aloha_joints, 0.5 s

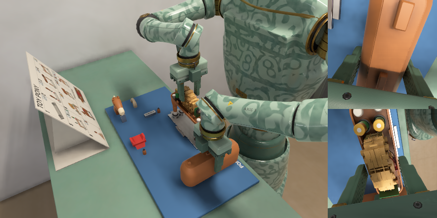R joints 90 14 -77 111 -141 129 140, 389 -7 170, -1 0 -100, -100 2 1, 48. L joints 103 43 -112 114 109 -85 97, 442 186 63, 0 0 -100, -2 100 0, 58. Torso joints 283. Base. Camera 740 539 657, -32 -70 -64, -87 48 -8
[1.801, 0.747, -1.950, 1.982, 1.906, -1.475, 1.687, 0.53, 1.569, 0.249, -1.347, 1.939, -2.467, 2.251, 2.442, 0.44, 0.283, 0.000, 0.000, 0.000]

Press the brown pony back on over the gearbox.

[1.914, 0.752, -1.883, 2.033, 2.079, -1.602, 1.437, 0.44, 1.656, 0.453, -1.312, 1.946, -2.371, 2.264, 2.260, 0.44, 0.283, 0.000, 0.000, 0.000]
